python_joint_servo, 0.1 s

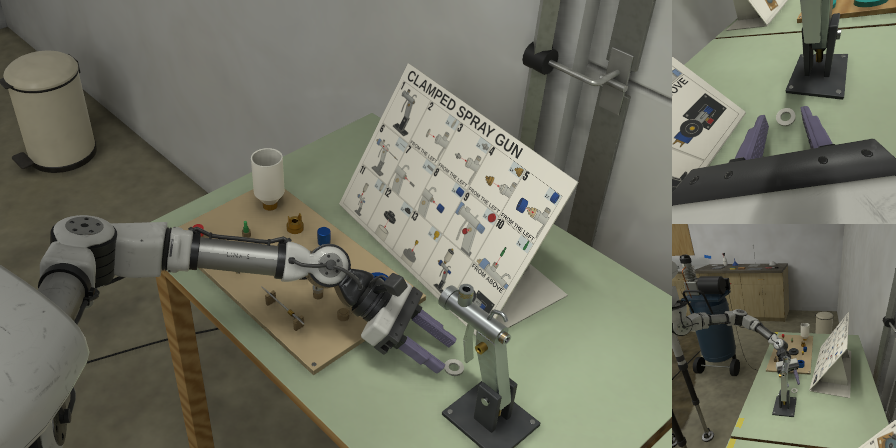R joints -42 79 102 94 -125 -30 -123, 796 -246 17, 16 -85 -50, -98 -18 -1, 47. Torso joints 631. Base. Camera -17 -603 1030, 63 43 -65, 56 -83 -1
arm.servo_j([-0.732, 1.376, 1.774, 1.634, -2.186, -0.531, -2.148])
arm.gripper.move(0.047)
torso.move(0.631)
base.move(0.000, 0.000, 0.000)

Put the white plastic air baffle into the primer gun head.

arm.servo_j([-0.718, 1.378, 1.781, 1.631, -2.179, -0.512, -2.163])
